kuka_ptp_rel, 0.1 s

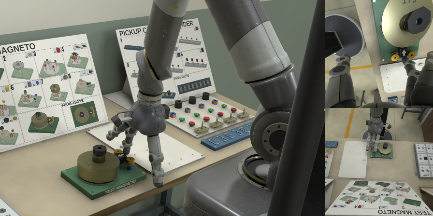R joints -28 29 -35 131 29 31 -31, 466 -29 65, 4 -1 -100, 97 -22 4, 148, tips 0 -93 176, 30 125 157, 0 78 182, -30 124 157. Torso joints 788. Camera -412 871 778, 62 -68 -40, -70 -71 11

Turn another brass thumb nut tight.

PTP_REL {A1 -0.04, A2 1.00, A3 1.04, A4 -0.70, A5 0.80, A6 -0.37, A7 0.63}
GRIP(152.3)
SET_middle({middle_x 0.0, middle_y 2.7, middle_z -0.9})
